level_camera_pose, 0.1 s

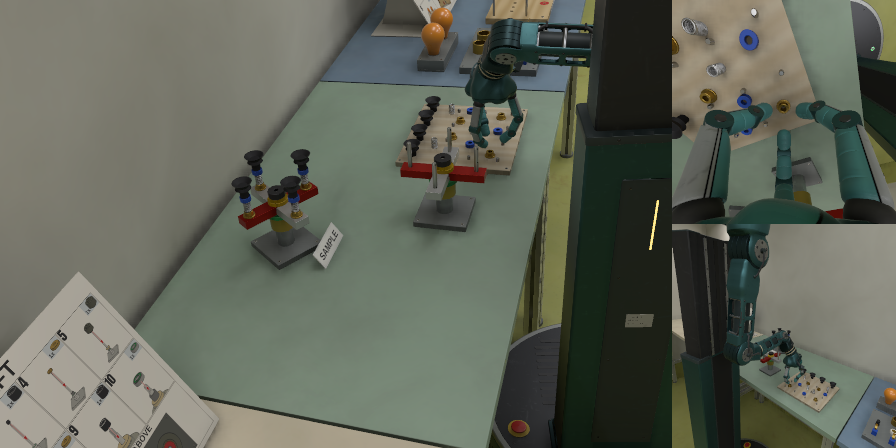R 222 817 1372, 0 100 0, 28 0 -96, 33, tips 0 -25 153, 22 13 152, -22 13 152. Base. Camera 877, -7 59 81, 99 12 0
R555704593500600500528500404033t500500500i500500500m500500500 B500500500

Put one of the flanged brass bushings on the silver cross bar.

R555706593500600500528500404033i500501500
